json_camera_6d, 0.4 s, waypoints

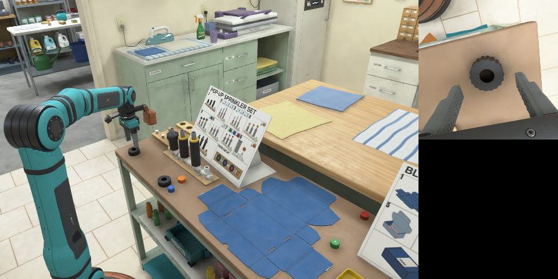R -352 9 1501, 4 87 49, -61 -37 70, 70. Base. Camera 793, -4 -87 -49
{"arm": {"position": [-0.352, 0.009, 1.501], "rotation": [-0.793, 0.330, -0.512, -0.608, -0.369, 0.703], "gripper": 0.070}, "base": [0.000, 0.000, 0.000]}

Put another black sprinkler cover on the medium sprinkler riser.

{"arm": {"position": [-0.350, 0.044, 1.519], "rotation": [-0.793, 0.330, -0.512, -0.608, -0.369, 0.703], "gripper": 0.070}, "base": [0.000, 0.000, 0.000]}
